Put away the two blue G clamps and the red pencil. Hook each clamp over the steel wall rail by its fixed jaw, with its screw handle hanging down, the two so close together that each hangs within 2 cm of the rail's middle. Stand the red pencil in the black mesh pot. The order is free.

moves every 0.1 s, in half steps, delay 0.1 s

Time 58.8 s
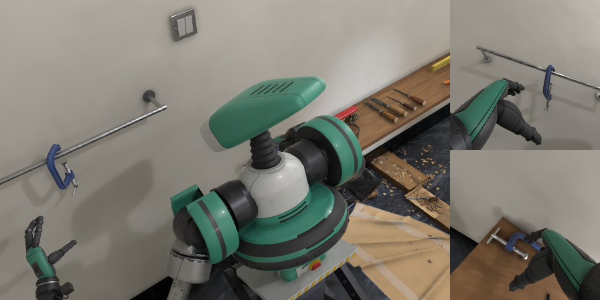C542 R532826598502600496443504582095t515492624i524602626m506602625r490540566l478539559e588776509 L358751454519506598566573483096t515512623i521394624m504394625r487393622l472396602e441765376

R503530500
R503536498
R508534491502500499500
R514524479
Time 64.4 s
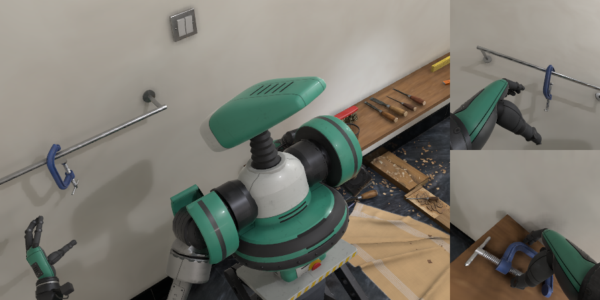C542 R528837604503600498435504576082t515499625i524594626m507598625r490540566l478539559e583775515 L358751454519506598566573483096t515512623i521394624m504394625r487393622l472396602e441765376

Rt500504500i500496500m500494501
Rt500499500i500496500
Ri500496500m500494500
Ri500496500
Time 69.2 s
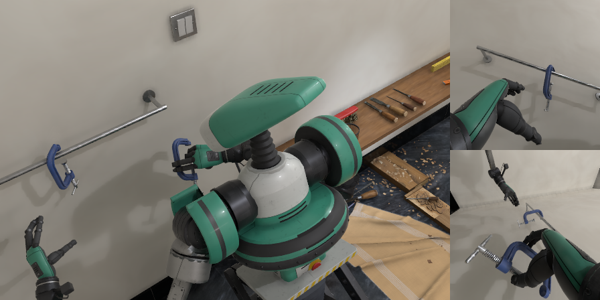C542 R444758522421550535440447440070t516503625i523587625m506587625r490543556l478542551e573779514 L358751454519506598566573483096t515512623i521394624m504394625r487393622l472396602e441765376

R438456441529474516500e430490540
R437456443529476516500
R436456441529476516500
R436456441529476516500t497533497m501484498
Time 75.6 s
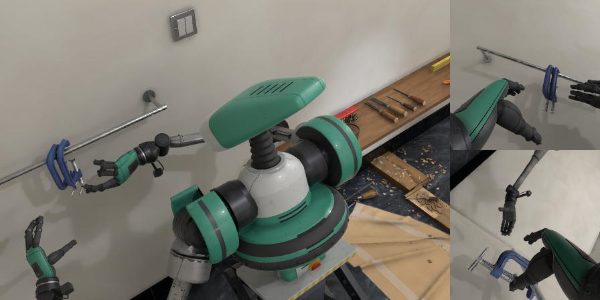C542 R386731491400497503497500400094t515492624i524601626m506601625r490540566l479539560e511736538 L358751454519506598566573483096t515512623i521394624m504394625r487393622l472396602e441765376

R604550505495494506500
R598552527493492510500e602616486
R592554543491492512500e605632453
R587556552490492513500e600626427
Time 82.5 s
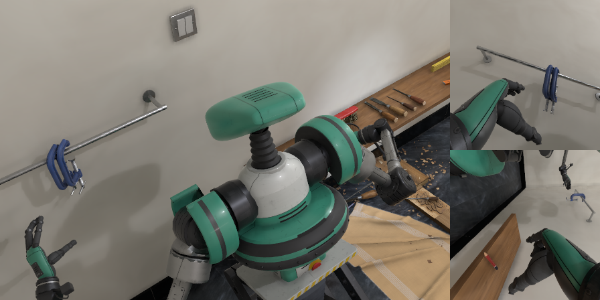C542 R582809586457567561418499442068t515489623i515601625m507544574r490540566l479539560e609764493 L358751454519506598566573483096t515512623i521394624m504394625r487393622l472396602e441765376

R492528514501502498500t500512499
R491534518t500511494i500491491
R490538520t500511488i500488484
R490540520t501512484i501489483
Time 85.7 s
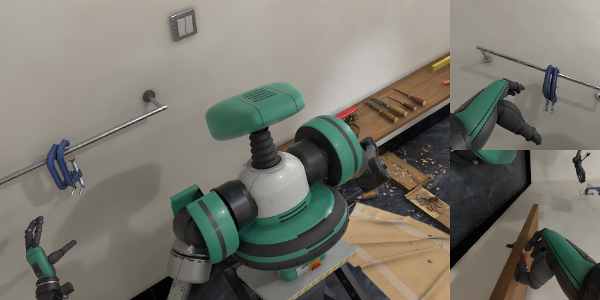C542 R577840597459567562417501444014t517526607i517567608m507544574r490540567l479539560e596769512 L358751454519506598566573483096t515512623i521394624m504394625r487393622l472396602e441765376

R498512499e478512507
R498500499e505496498
Re512494496
hold
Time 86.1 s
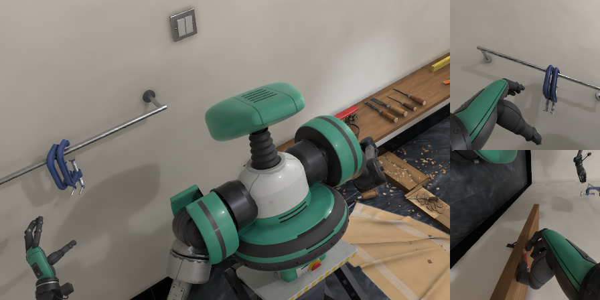C542 R577840597459567562417501444014t517527606i517567608m507544574r490540567l479539560e594771513 L358751454519506598566573483096t515512623i521394624m504394625r487393622l472396602e441765376

R501500498
Rt501499501
hold
Rt501504500i500496500
Rt501505500i501495500
Ri501495500
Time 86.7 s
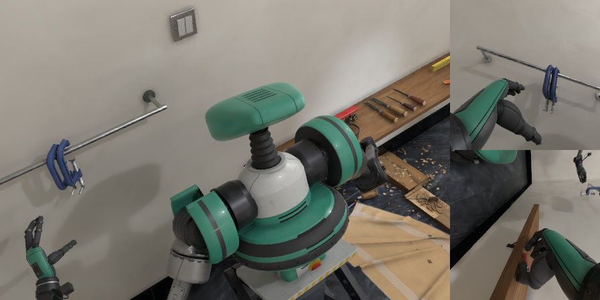C542 R577840597459567562417501444014t517527606i517567608m507544574r490540567l479539560e595770512 L358751454519506598566573483096t515512623i521394624m504394625r487393622l472396602e441765376

R498500499i501495500
Ri500495500
Rt500502500i500495500
Rt500502500i500495500
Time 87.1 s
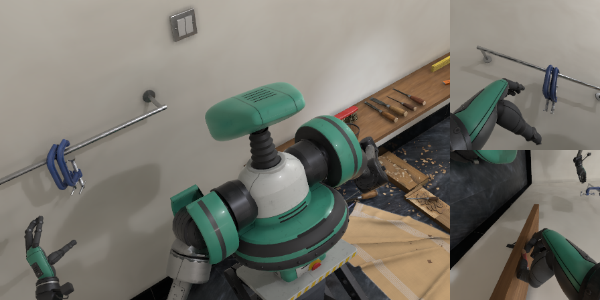C542 R577840597459567562417501444006t517531606i518561608m507544574r490540567l479539560e595770512 L358751454519506598566573483096t515512623i521394624m504394625r487393622l472396602e441765376

Rt500503500i500495500
Rt501503500i501495500
Rt501504500i501495500
Rt500503500i501495500
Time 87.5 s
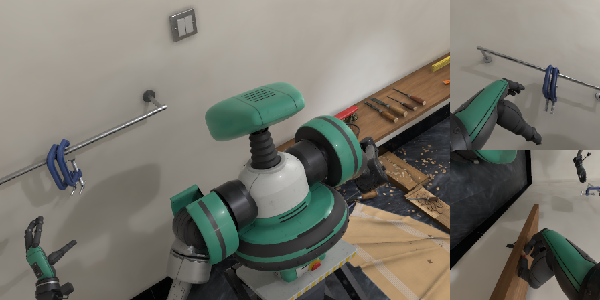C542 R577840597459567562417501444001t517534606i519556608m507544574r490540567l479539560e595770512 L358751454519506598566573483096t515512623i521394624m504394625r487393622l472396602e441765376

Rt500500499i500498499r500500499l500500499
Rt500503497i500496497m500500498r500500497l500500498
Rt501506496i501493495m500500497l501500497
Rm500500497r500500497
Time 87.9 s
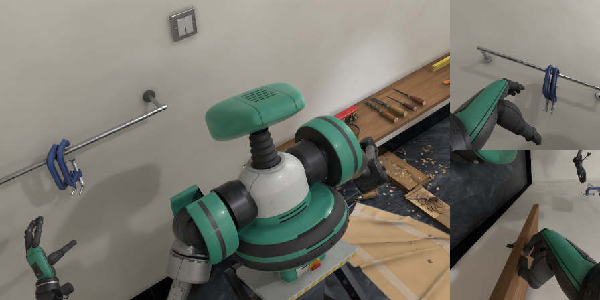C542 R577840597459567562417501444000t517535606i519555608m507544573r490540565l479539559e595770512 L358751454519506598566573483096t515512623i521394624m504394625r487393622l472396602e441765376

Rt501508497i502492496m500500497r500500497l501501497
Rm500500497r500500497
Rm500500497r500500497l500500498
Rm500500497r500500497l500500498
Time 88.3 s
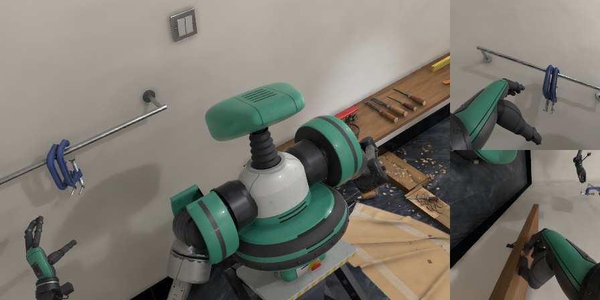C542 R577840597459567562417501444000t518535606i520555608m507544570r490540562l479540556e595770512 L358751454519506598566573483096t515512623i521394624m504394625r487393622l472396602e441765376

R503502497
R503492493m500500497r500501497l500501498
R501476487
R499452480499500502500t501506497i500493496m500500497l500501498
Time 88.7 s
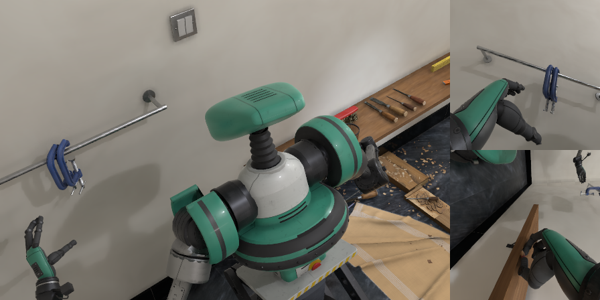C542 R577839596459567561417501444000t518536606i521554609m507544567r491540559l479540553e595770511 L358751454519506598566573483096t515512623i521394624m504394625r487393622l472396602e441765376

R503434475497504503500t501503498i499495497r499501499
R512420479490512505500m500501498
R521418491482518508500t501505498i500494497r499501499
R528430504477524510500t501506497r500501499
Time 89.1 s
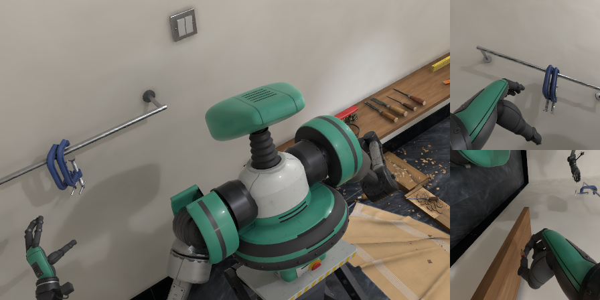C542 R578827592460569561415498447000t518535606i519554608m507544564r490542557l478541552e601770501 L358751454519506598566573483096t515512623i521394624m504394625r487393622l472396602e441765376

R531446514474528511500t500507497i501494496
R532452517474528511500r500501499
R534452517474528511500t500505498i501496497l500500499
R534452517474528511500t501504498i501497498r500501500l501500500
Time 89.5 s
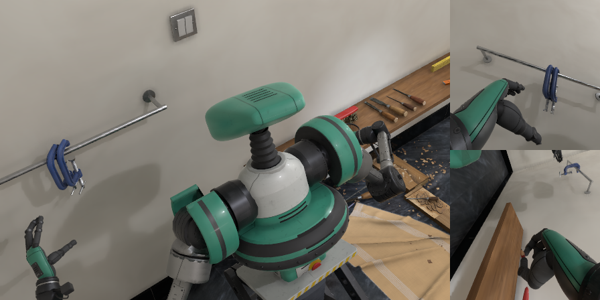C542 R585814594466577555407482468000t518535606i519554608m507545563r490542556l478541551e605767500 L358751454519506598566573483096t515512623i521394624m504394625r487393622l472396602e441765376

R532454517473528509500m500500501r500500501l500500501
R532454517473528509500
R532454517475530510500m500499502
R531456519475530510500
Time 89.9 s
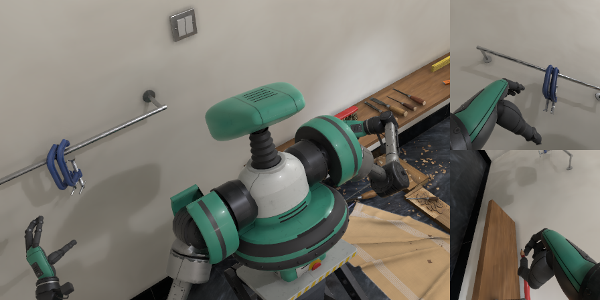C542 R591805597470583547405472489000t518535606i519554608m507545564r490543557l478542552e607764502 L358751454519506598566573483096t515512623i521394624m504394625r487393622l472396602e441765376

R531458519475528510500
R529462520474528511500
R524466520474528511500
R519472522475530510500e513480511
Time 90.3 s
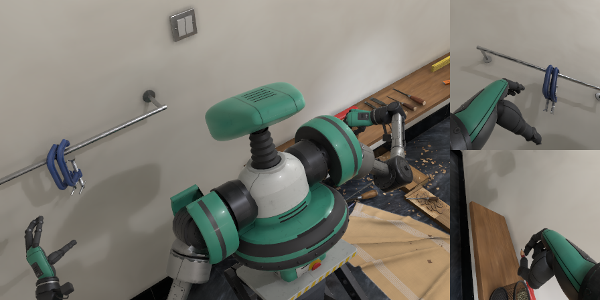C542 R597797601472589537407465514000t518535606i519554608m507544565r490543557l478542552e610761504 L358751454519506598566573483096t515512623i521394624m504394625r487393622l472396602e441765376

R517476524475530510500
R512482524475528510500
R510488525475528510500
R506494528475528510500
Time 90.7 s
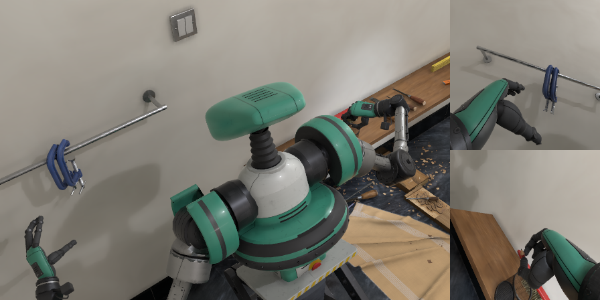C542 R601792605472592526416463540000t518535606i519554608m507544565r490543557l478542552e612757507 L358751454519506598566573483096t515512623i521394624m504394625r487393622l472396602e441765376

R504496527475530510500
R503496527475530510500
R503496527475528510500i500496498r500500501
R504496529475528510500
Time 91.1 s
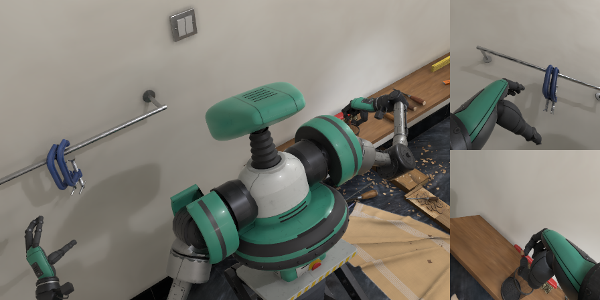C542 R601791611469594514431468565000t518535606i519554608m507544565r490543557l478542552e612754512 L358751454519506598566573483096t515512623i521394624m504394625r487393622l472396602e441765376

R504498527475528510500
R504498527474530511500
R504498527474530511500
R504498527475528510500
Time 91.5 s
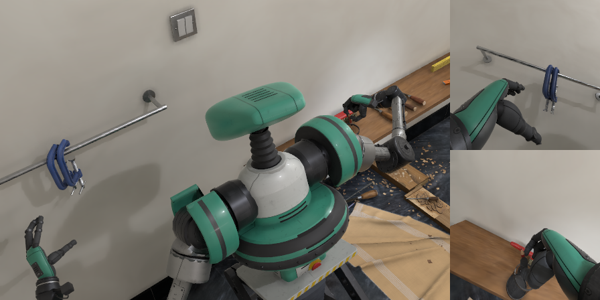C542 R602790616464593505446475581000t518535606i519554608m507544565r490542558l478541552e612751516 L358751454519506598566573483096t515512623i521394624m504394625r487393622l472396602e441765376

R504496527476528508500
R504496527475528510500
R503498525475526510500
R505498521480524507500e501478520
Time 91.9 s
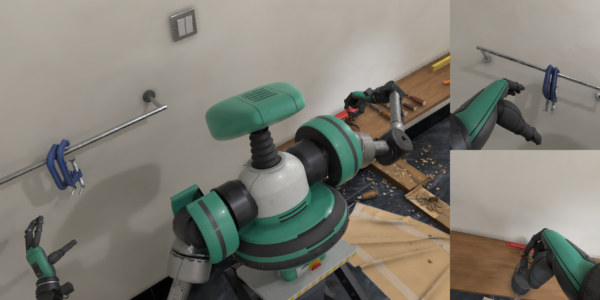C542 R603790621457590496466488593000t518535606i519554608m507544565r490542558l478541552e611747521 L358751454519506598566573483096t515512623i521394624m504394625r487393622l472396602e441765376

R504498519483520504500
R503498514488516504500
R501498509492510503500
R500500504
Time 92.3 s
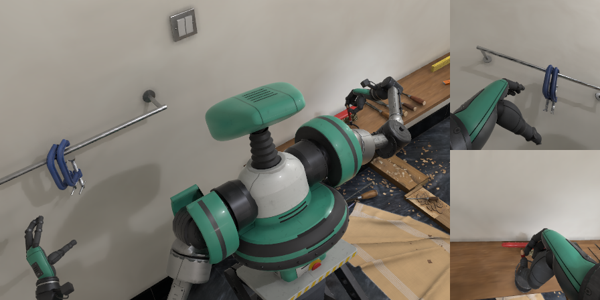C542 R603789625452587491480499598000t518535606i519554608m507544565r490542558l478541552e611743525 L358751454519506598566573483096t515512623i521394624m504394625r487393622l472396602e441765376

hold
R500498500500500500500
hold
hold
Re511480500
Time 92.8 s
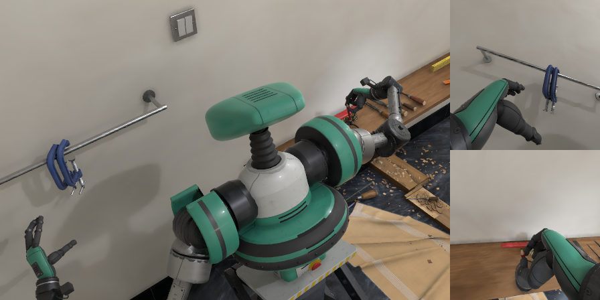C542 R603789625451587491482500598000t518535606i519554608m507544565r490542558l478541552e611743526 L358751454519506598566573483096t515512623i521394624m504394625r487393622l472396602e441765376

R501502498e520464499
Re522456500
R501502498e516460502
R500500500499500502500e510460506
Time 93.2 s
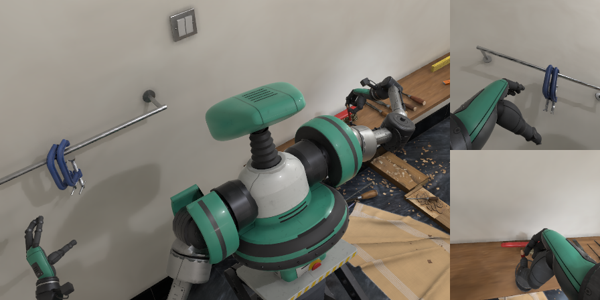C542 R603789625451587491482500598000t518535606i519554608m507544565r490542558l478541552e613737526 L358751454519506598566573483096t515512623i521394624m504394625r487393622l472396602e441765376

R501500498e508458507
Rt500503499e506458507
R503500499500502500500e505460508
Re501464513
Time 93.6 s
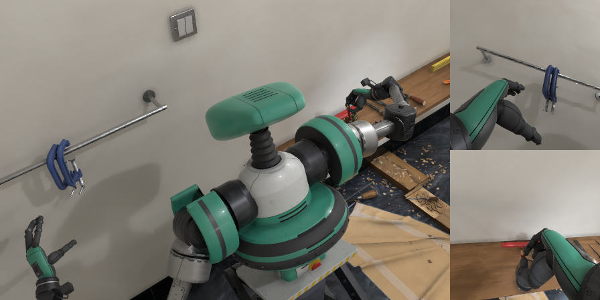C542 R603789625451586491482500598000t518535607i519554608m507544565r490542558l478541552e615729527 L358751454519506598566573483096t515512623i521394624m504394625r487393622l472396602e441765376

R501500498e500464511
R500504500
R500516500
R500520506
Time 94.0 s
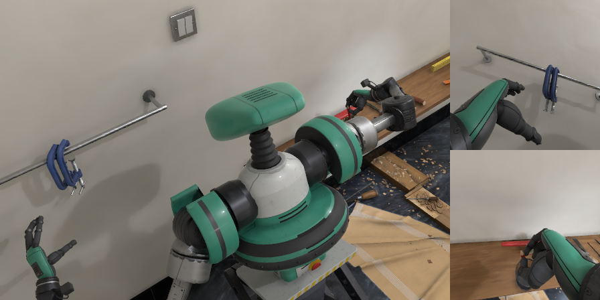C542 R603790625451587491482500598000t518535607i519554608m507544565r490542558l478541552e615722529 L358751454519506598566573483096t515512623i521394624m504394625r487393622l472396602e441765376

R498534506
R494550504
R495562502
R497566503
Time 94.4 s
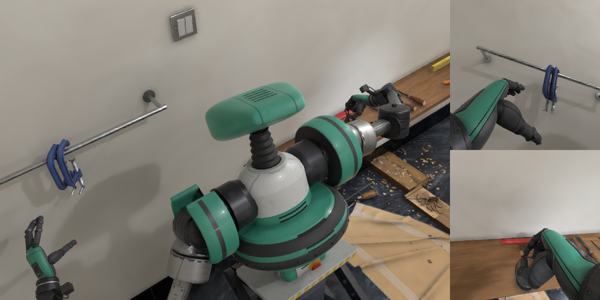C542 R603799626450586491483500598000t518535607i519554608m507544565r490542558l478541552e613730530 L358751454519506598566573483096t515512623i521394624m504394625r487393622l472396602e441765376

R497564503
R497560503t500504498
R499550502t499504498
R500540504503500499500
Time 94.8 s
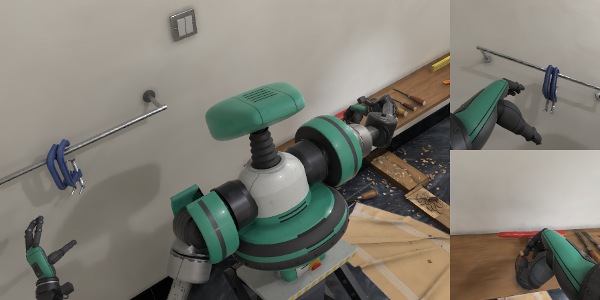C542 R603812626450586491483501599000t518535607i519554608m507544565r490542558l478541552e604741535 L358751454519506598566573483096t515512623i521394624m504394625r487393622l472396602e441765376

R499526502e444506539
R496516500i501496497
R499508497
hold
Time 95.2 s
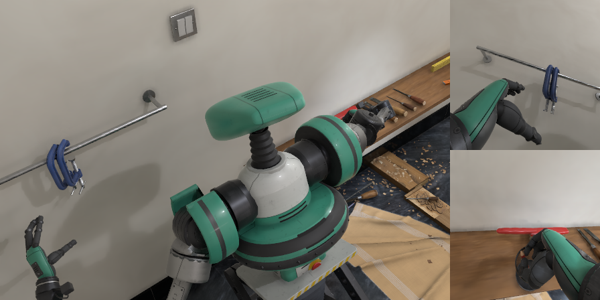C542 R603817625450586492483500599000t517535607i519554608m507544565r490542558l478541552e593744541 L358751454519506598566573483096t515512623i521394624m504394625r487393622l472396602e441765376

Rt501504498
Rt501505498i501495497
Rm500501499r500500499
Rt501506497m500501498l500500499
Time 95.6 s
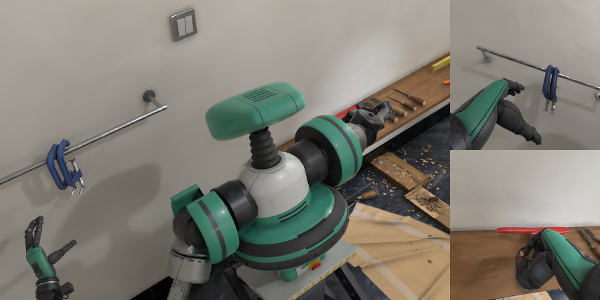C542 R603818625451587491483500599000t517535607i519554608m507544565r490542558l478541552e593744541 L358751454519506598566573483096t515512623i521394624m504394625r487393622l472396602e441765376

Rt501504498i501496498m500500499
Rt500501500i500499500m500499501l501500500
Rt500499500i500501500r500500501l500500501
Rt500498500i500502500
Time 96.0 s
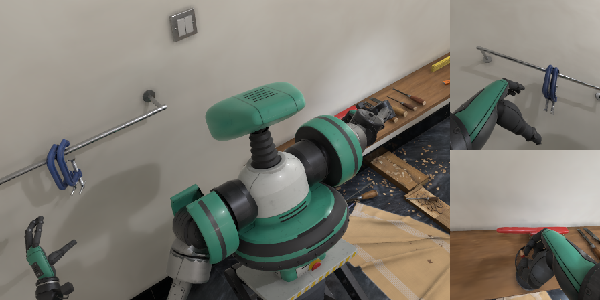C542 R603818625451587492483500599000t517535607i519554608m507544564r490542557l478541552e593744541 L358751454519506598566573483096t515512623i521394624m504394625r487393622l472396602e441765376

Rt500497500i500503500
Rt500496500i500503500
Rt500492501i499510499m500500502r500500502l500500501
Rt500491500i498512499m500500505r500499504l501498503
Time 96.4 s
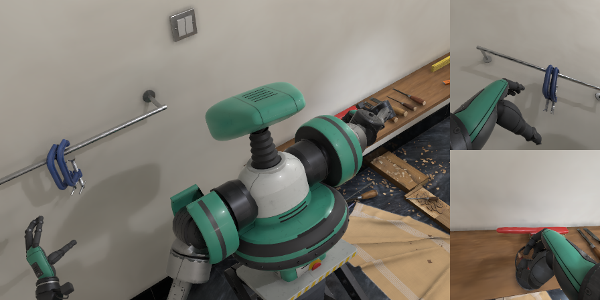C542 R603817625451587492483500599005t518530606i519558608m507544565r490542558l478541553e593744541 L358751454519506598566573483096t515512623i521394624m504394625r487393622l472396602e441765376

Rt499492500i497512499m500500506l500499502
Rt499494500i498507500m499500506r500500503l501498504
R500498500i500502500m499500505r500499506l501499504e508502497
R504488501t499501500i500499500r500499505l501499504e529500481
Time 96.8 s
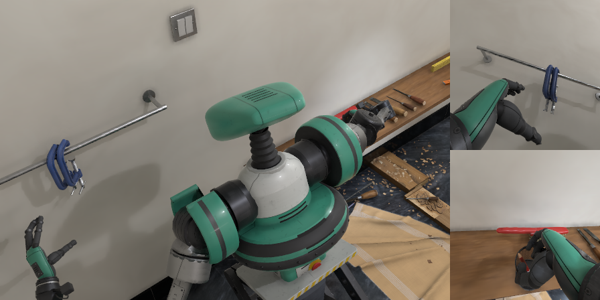C542 R603817625451587491483500599018t517523606i517569607m506544572r490541562l478539556e593744541 L358751454519506598566573483096t515512623i521394624m504394625r487393622l472396602e441765376

R505470498t500509498i501492498m500500499r500499501l500500501e560492461
R505446491499500502500t501517495i502486495m500500497r500500497l500501498e580472447
R506434485t502516494i503486494r500500498l501500498e578454449
R506448479t501504498i501497498m500500499l501500499
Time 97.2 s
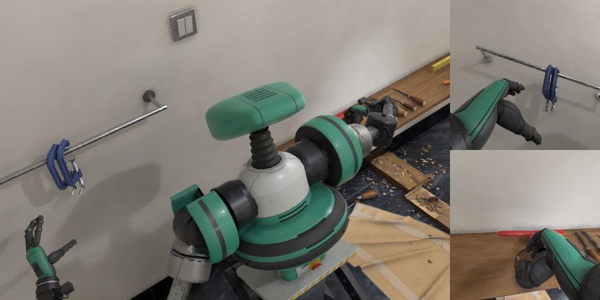C542 R604809625451587491483500599003t517534604i519560604m506543571r490540564l478540557e604741534 L358751454519506598566573483096t515512623i521394624m504394625r487393622l472396602e441765376

R507464475497502501500t499488503i498512503m500500502r500500502l500500501
R510474474t497481505i496521505l500500502e535460471
R510474474t498484504i497517504m500500502r500500502e530466473
R511476472t499490502m500500502l500500502e527476470
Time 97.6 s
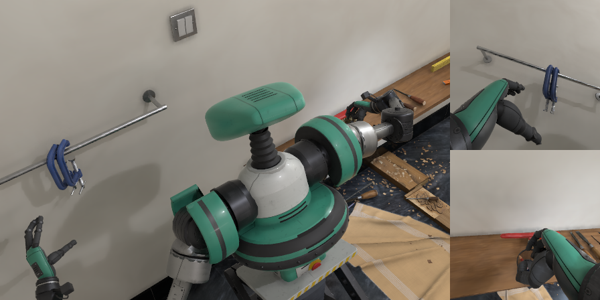C542 R604801621451586491483500599018t516524606i517571606m506543573r490540565l479539558e615731527 L358751454519506598566573483096t515512623i521394624m504394625r487393622l472396602e441765376

R510472468e528490460
R514466458t500497500e532506439
R519460451e531514431
R522458448
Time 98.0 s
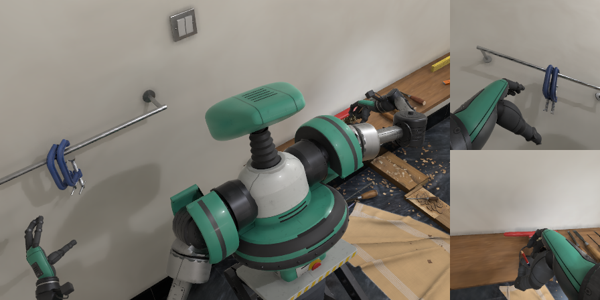C542 R606796614451586491483501599028t516517607i516577607m506543574r490540566l479539560e621729519 L358751454519506598566573483096t515512623i521394624m504394625r487393622l472396602e441765376

R520456448
R519460451500498500500
R515468461
R509478471
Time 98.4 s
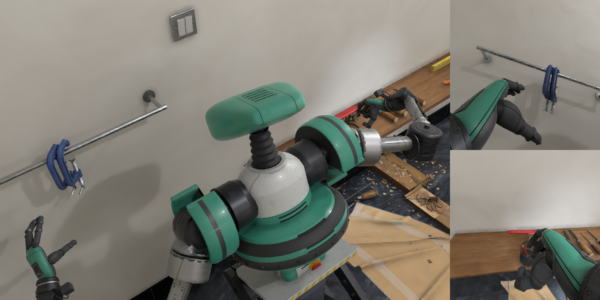C542 R610787604451587491483500599028t516517607i516577607m506543574r490540566l479539560e626730505 L358751454519506598566573483096t515512623i521394624m504394625r487393622l472396602e441765376

R504490484500500500500
hold
R500500500
hold
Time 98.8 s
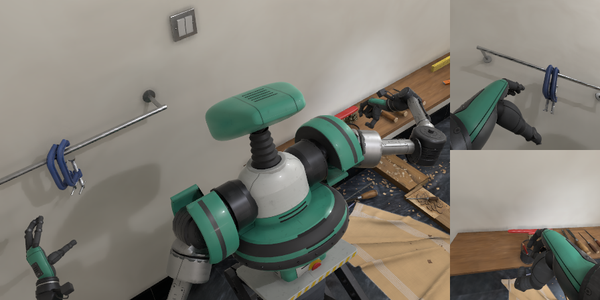C542 R611785601451587491483500599028t516517607i516577607m506543574r490540566l479539560e627730500 L358751454519506598566573483096t515512623i521394624m504394625r487393622l472396602e441765376

hold
hold
hold
hold
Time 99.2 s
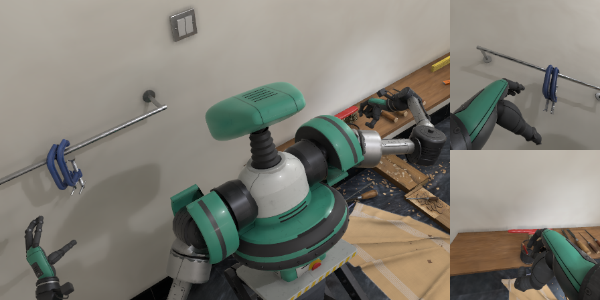C542 R611785601451587491483500599028t516517607i516577607m506543574r490540566l479539560e627730500 L358751454519506598566573483096t515512623i521394624m504394625r487393622l472396602e441765376

hold
hold
hold
hold
